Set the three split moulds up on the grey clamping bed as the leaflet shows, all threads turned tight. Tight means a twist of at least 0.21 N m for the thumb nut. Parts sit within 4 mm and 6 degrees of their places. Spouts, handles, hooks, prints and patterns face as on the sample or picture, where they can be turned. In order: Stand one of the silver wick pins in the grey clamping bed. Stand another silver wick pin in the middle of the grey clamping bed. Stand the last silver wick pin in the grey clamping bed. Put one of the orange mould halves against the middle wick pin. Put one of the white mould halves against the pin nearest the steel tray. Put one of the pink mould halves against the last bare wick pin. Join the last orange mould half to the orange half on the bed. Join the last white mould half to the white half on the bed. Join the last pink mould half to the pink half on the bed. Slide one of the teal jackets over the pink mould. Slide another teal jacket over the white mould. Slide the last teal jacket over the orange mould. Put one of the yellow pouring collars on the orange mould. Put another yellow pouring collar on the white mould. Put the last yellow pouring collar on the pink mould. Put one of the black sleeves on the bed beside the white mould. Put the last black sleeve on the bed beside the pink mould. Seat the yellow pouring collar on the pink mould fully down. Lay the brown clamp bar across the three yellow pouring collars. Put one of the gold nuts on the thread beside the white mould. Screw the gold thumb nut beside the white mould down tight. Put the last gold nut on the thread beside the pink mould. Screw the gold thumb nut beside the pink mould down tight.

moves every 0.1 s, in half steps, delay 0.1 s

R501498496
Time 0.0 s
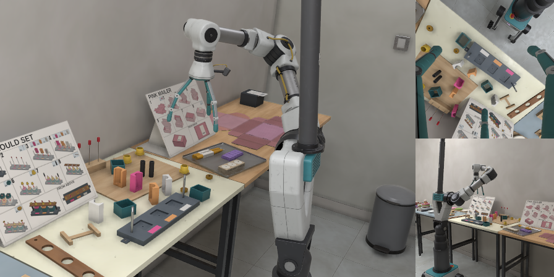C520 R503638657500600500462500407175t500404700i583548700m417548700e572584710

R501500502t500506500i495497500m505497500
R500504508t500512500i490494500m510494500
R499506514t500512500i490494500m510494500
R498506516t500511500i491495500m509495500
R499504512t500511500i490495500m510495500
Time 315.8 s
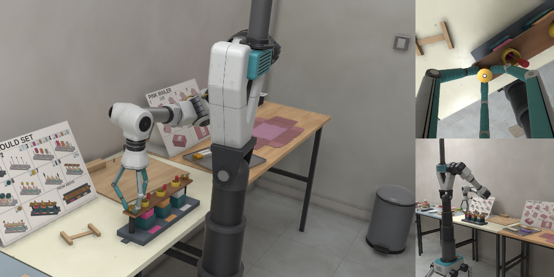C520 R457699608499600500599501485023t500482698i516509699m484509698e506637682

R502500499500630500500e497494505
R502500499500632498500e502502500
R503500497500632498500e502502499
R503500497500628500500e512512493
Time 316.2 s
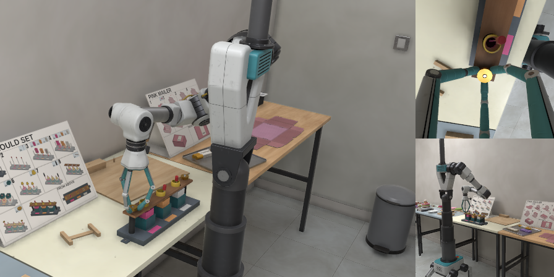C520 R457699608499600500560501420023t500482698i515509699m483509698e506637682

R503500497500610500500
R503500497500588500500
R501500496500554500500
hold
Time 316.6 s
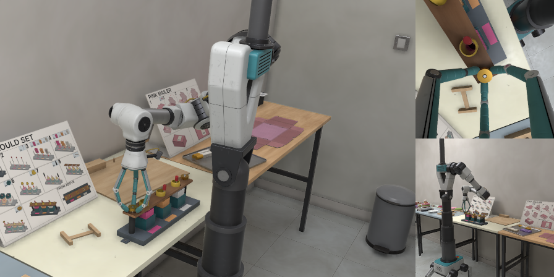C520 R457699608500600500497500400023t500482698i515509699m483509698e508640680

Rt501510497i483491494
hold
R501500496500500500500
hold
Rt501508498i487493496m512494496
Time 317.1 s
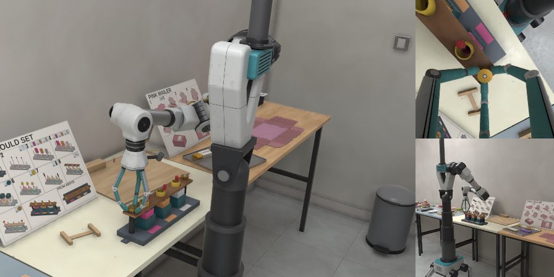C520 R457699608500600500485500401023t500482698i515509699m483509698e509641679

R501498496t500503499i496498499m504498499
R501498496500494500500t500499500i500501500m499500500
R501498496500476500500t500499500i501501500m499501500
R501498496500454500500t500498500i501501500m499501500
R500498498500428500500t500498500i502501500m499501500
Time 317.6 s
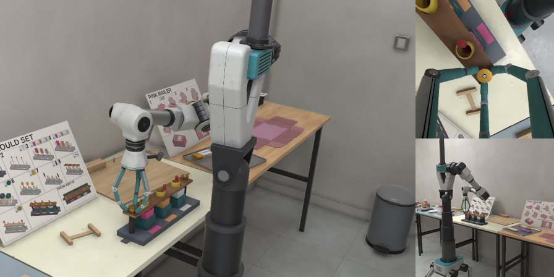C520 R457699608500600500492500400027t500481698i517510699m481510699e509641679

R500498498500406500500t500497500i503501500m498501500
R500498498500388500500i502501500m499501500
R500498498500376500500i502501500
R502498499500370500500t500498500i502501500m499501500
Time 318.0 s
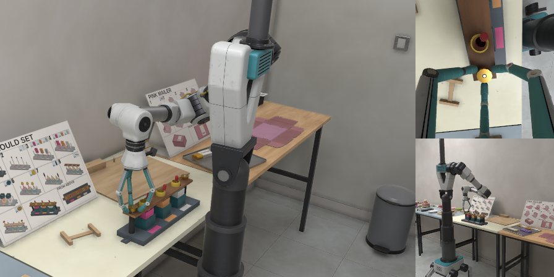C520 R457699608500600501546501411032t500477699i519511699m480511699e504635683

R500498498500366500500t500498501m499501501
R501498496500366500500t500498501
R501498496500366500500i501501501m499501501
R500498498500366500500
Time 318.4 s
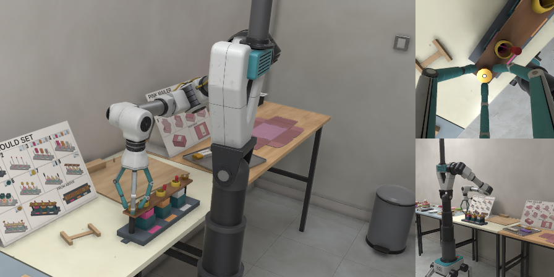C520 R457699608499600500595501470036t500475699i521512699m479512700e498627687

R502498499500366500500i501500500
R500498498500366500500
R500498498500366500500
R500498498500366498500e468446513
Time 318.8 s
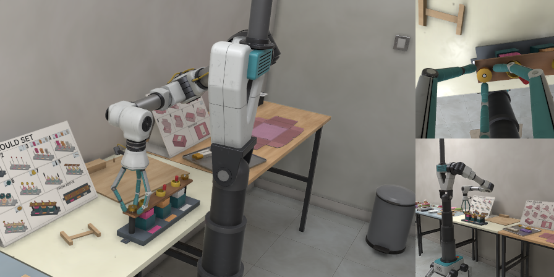C520 R457699608499600500588501548037t500475700i522512699m478512700e493619689

R500498498500366498500
R500498498500366498500
R501498496500366500500
R503498497498366500500
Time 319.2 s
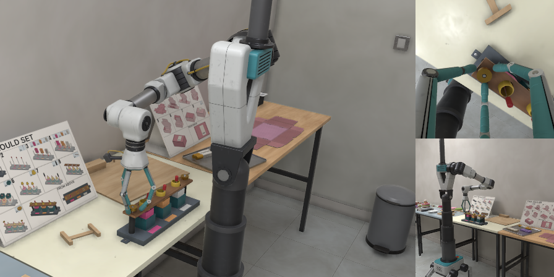C520 R457699608500600500527500596037t500475700i522512699m478512700e486611690

R503498497498366500500
R500498498500366500500
R500498498500366500500
R500498498500366500500
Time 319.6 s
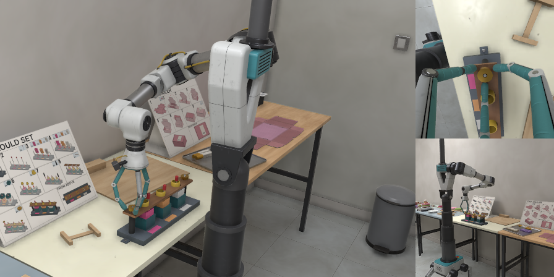C520 R457699608500600500450500587037t500475700i522512699m478512700e482603690

R501498496500366498500
R500498498500366500500
R500498498500368500500
R500498498500386500500
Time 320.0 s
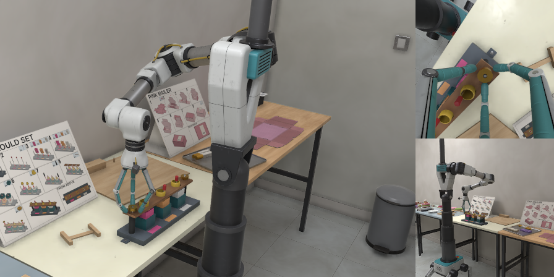C520 R457699608500600500403500525037t500475700i522512699m478512700e477596689

R503498497500410500500
R503498497500446500500
R500498498500474500500
hold
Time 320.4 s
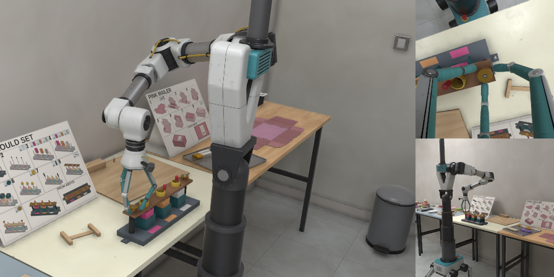C520 R457699608500600500403500475037t500475700i522512699m478512700e474591688

hold
hold
Rt500503500i498499500m503498500
R503500497t500505500i496498500m505497500
Rt500505500
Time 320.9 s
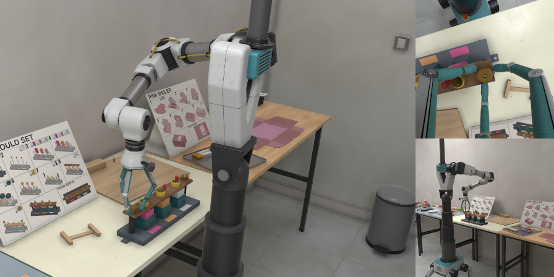C520 R457699608500600500403500474035t500477700i521512699m480512700e474591688

Rt500505500i496498500m504498500
Rt500501500i500501500m501499500
R500498498500504500500t500504499i495497499m507496498
R500498498500520500500t500508497i490494496m512493495
R500498498500544500500t500505498i493496498m509495497
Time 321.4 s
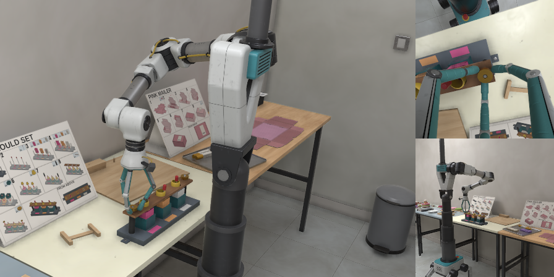C520 R457699608500600500403500474027t500481700i518510699m483510700e474591688

R500498498502572500500t500506498i492496497m509494497
R500498498502594500500t500507498i489496497m510493496
R500498498500612500500t500508498m511492496e522528511
R500498498500624500500i488497497
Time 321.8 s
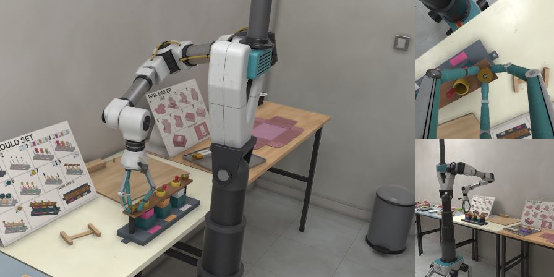C520 R457699608500600500400500510024t500482699i518508699m485510699e476594688

R500498498500630500500m510492496
R502498499500632500500
R502498499500632500500
R502498499500634500500
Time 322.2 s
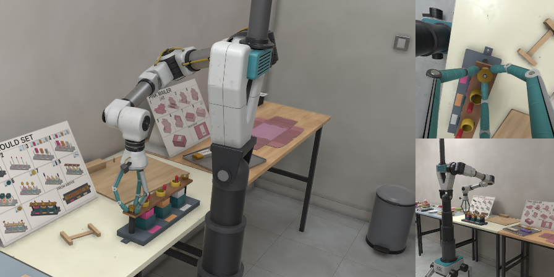C520 R457699608500600499434501575024t500482699i517509699m484509699e480601690

R500498498502634500500t500509497i487497496m511492496
R502498499502634500500
R502498499502632500500i486496496m512491496
R502498499500632500500t500511496i485495495m514490494
